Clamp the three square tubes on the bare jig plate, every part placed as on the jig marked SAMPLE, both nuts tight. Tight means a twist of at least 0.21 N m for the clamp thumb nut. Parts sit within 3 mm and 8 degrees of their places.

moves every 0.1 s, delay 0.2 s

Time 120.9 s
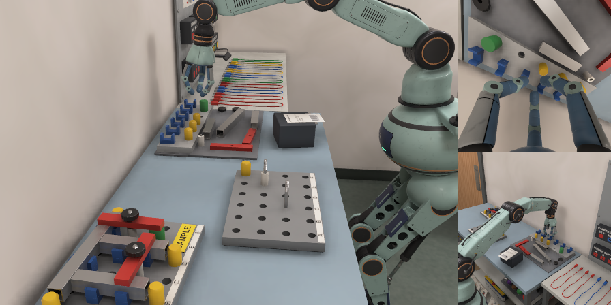C525 R475598592487599501486499401023t500480647i517510647m483510647e569522586

R488521527500499502500
R492519517
R496515510
R498511504
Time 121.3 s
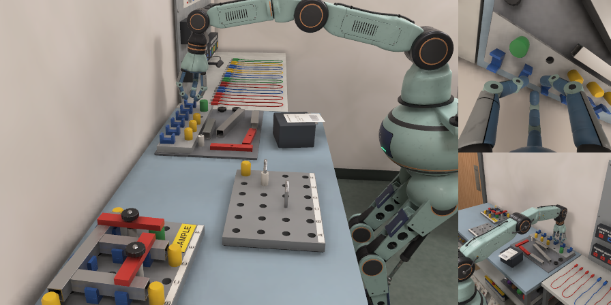C525 R469607607485599501489499401023t500480647i517510647m483510647e564538594

R499506501
hold
R500501500
hold
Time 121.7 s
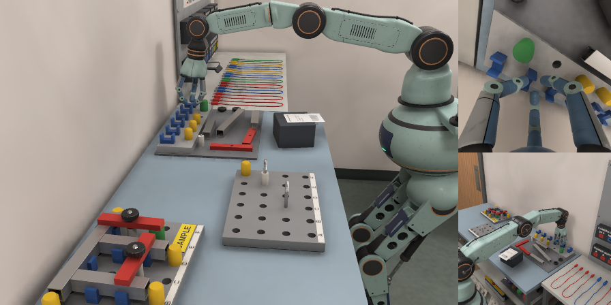C525 R468611608485599501489499401023t500480647i517510647m483510647e563543596

hold
hold
R499503500t500490500i509505500m491505500
R499505500
R500506500
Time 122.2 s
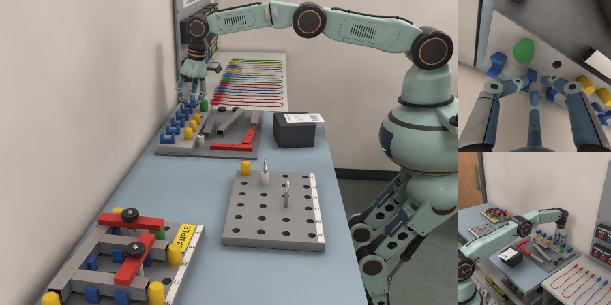C525 R468611608485599501489499401024t500480647i517510647m483510647e563542596

R500504500m497502500
R500503500
R500503500
R500506500
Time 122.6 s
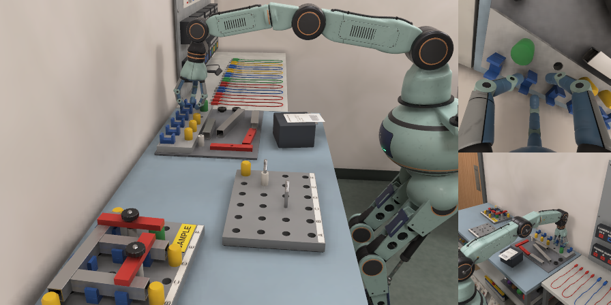C525 R468613608485599501489499401043t500470647i526514647m474514647e563544596

R500508500
R500507500
R500504500
R500502500
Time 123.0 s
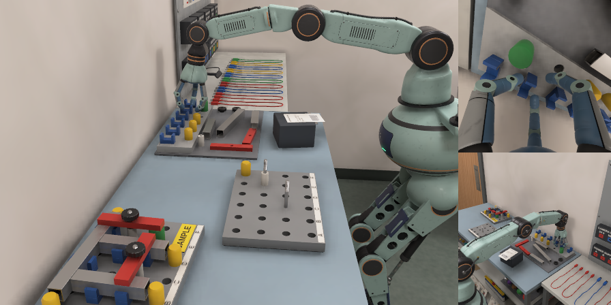C525 R468616608485599501489499401043t500470647i526515647m474515647e563545596

hold
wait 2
Rt500505500i495497500m505498500
hold
Rt500505500i494497500m505497500
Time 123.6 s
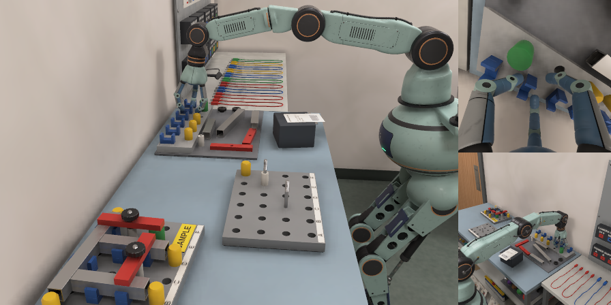C525 R468617608485599501489499401043t500470647i526515647m474515647e563545596

Rt500505500i494497499m504497500
Rt500505500i494497500m504497500
Rt500505500i495497500m505497500
Rt500499500i495497500m505497500
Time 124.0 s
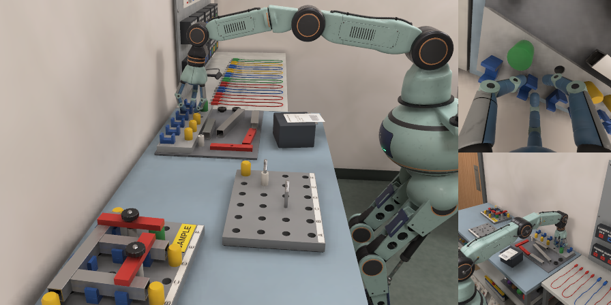C525 R468617608485599501489499401030t500476647i519511647m480512647e563545596

Rt500498500i495497500m505497500
Ri495497500m505497500
Ri495497500m505497500
Ri495497500m505497500
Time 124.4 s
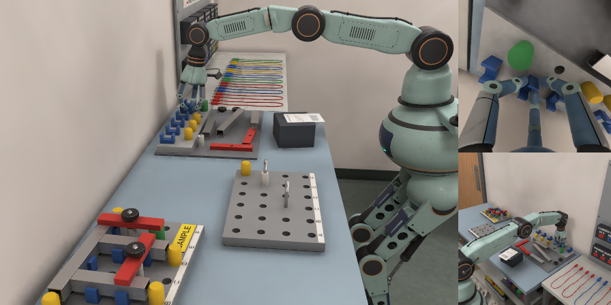C525 R468616608485599501489499401020t500478647i513508647m485508647e563545596

Rm505497500
Rt500503499i495498497m504498497
Rt500507497i491496494m508496494
R500499500i491496494
